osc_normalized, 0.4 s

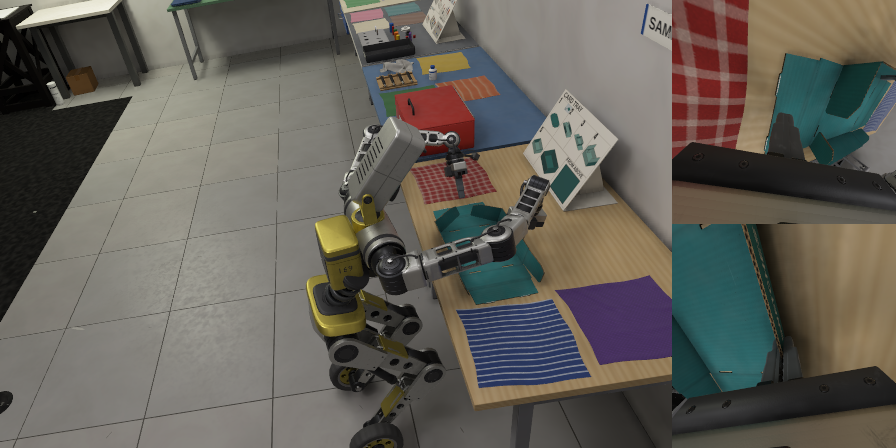R 510 -68 836, -26 3 -97, 96 -11 -26, 2. L 451 239 845, -6 -55 -83, -10 -83 56, 0. Base. Camera -216 -1299 2006, 9 80 -59, 96 -23 -15

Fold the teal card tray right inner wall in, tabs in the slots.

[0.000, 0.000, 0.000, 0.000, 0.000, 0.000, 1.00, -0.074, 0.120, -0.026, -0.100, 0.015, 0.002, 1.00, 0.000, 0.000, 0.000]
